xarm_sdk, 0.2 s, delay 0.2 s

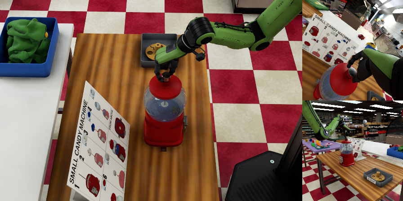R 516 -280 325, 0 0 -100, 89 -46 0, 8, tips -3 31 125, 32 62 125, 7 44 70, -10 41 62. Base. Camera 991 616 1406, -27 -58 -77, -91 42 1
arm.set_servo_cartesian([516.0, -279.7, 324.6, -180.0, -0.2, 62.7])
arm.set_gripper_position(67)
arm.move_thumb(-2.8, 30.7, 124.6)
arm.move_index(32.2, 62.3, 125.3)
arm.move_middle(6.6, 44.3, 70.4)
arm.move_ring(-10.1, 41.3, 62.2)
base.move(0.0, 0.0, 0.0)

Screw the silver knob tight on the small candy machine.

arm.set_servo_cartesian([516.0, -279.6, 324.6, -180.0, -0.2, 62.7])
arm.set_gripper_position(0)
arm.move_thumb(14.2, 44.5, 123.6)
arm.move_index(22.9, 47.2, 119.9)
arm.move_ring(-10.1, 41.3, 62.3)
